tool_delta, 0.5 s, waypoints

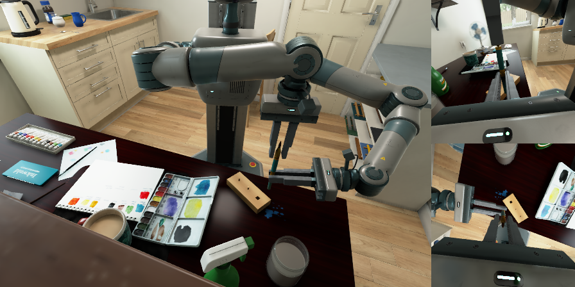R 177 410 449, 1 100 -1, -99 1 12, 23. L 180 507 449, -96 18 21, 21 0 98, 13. Base. Camera 610, 1 64 76, 100 -1 0

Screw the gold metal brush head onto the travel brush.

R499499500499499419485 L500500500500500501487
